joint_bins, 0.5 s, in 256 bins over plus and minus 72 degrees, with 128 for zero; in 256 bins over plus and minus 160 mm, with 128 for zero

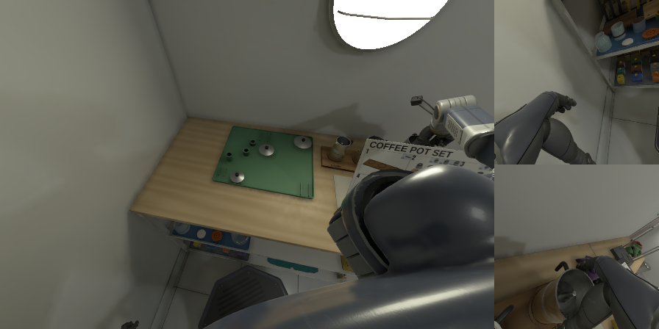R joints 93 89 -107 43 73 -51 52, 256 -841 950, 0 0 -100, -1 -100 0, 96, tips 15 -12 123, 24 106 124, 6 106 125, -10 40 66, -21 40 59. L joints -35 -54 21 76 14 9 19, 140 362 602, 0 0 -100, -100 -10 0, 96, tips 15 12 123, 21 -106 124, 4 -106 125, -13 -107 122, -28 -104 102. Torso joints 604. Base. Camera 98 -32 1457, 55 -25 -80, -41 -91 0

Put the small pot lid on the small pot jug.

128 129 129 128 128 127 128 255 128 128 128 128 128 128 128 128 128 128 128 128 128 128 128 128 128 128 128 128 128 128 255 128 128 128 128 128 128 128 128 128 128 128 128 128 128 128 128 128 128 128
